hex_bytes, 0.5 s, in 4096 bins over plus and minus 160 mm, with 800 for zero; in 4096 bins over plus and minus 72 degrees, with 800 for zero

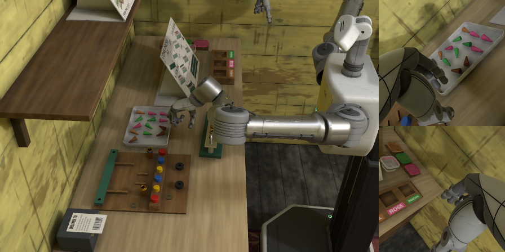R 343 857 1953, 0 100 0, -31 0 95, 104, tips 9 -10 133, 25 112 135, 7 113 135, -11 113 131. L -29 1074 1400, 0 100 2, 95 0 -33, 42, tips 14 -21 134, 26 -80 135, 7 -80 135, -11 -44 71. Base. Camera 1189, 0 61 79, 100 0 0

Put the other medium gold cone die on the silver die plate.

8008008008008008000008008008008008008008008008008008008003914998487F37E98B0973800800800800800800800800800800800800800800800
